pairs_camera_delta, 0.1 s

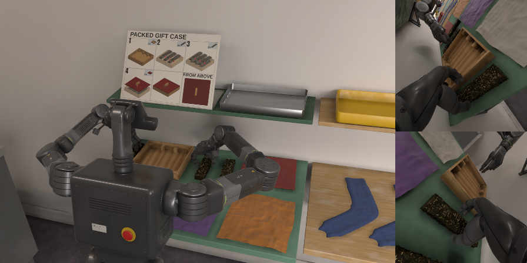R 34 145 1746, 12 72 69, -96 -11 27, 59, tips 15 10 124, 24 84 126, 6 84 125, -10 40 66, -21 39 60. L -328 72 1836, 12 72 69, -96 -10 27, 55, tips 15 -12 124, 23 -82 126, 6 -82 125, -10 -40 66, -22 -39 60. Base. Camera 1788, -5 -86 -50

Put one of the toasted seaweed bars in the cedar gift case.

R: position x=+0 y=+0 z=+0 grip=-5 thumb thumb_x=+0 thumb_y=+5 thumb_z=+0 index index_x=+0 index_y=-4 index_z=+0 middle middle_x=+0 middle_y=-5 middle_z=+0 little little_x=+1 little_y=+0 little_z=+0 | L: grip=+1 thumb thumb_x=+0 thumb_y=+0 thumb_z=+0 index index_x=+0 index_y=+0 index_z=+0 middle middle_x=+0 middle_y=+0 middle_z=+0 ring ring_x=+0 ring_y=+0 ring_z=+0 little little_x=+1 little_y=+0 little_z=+0
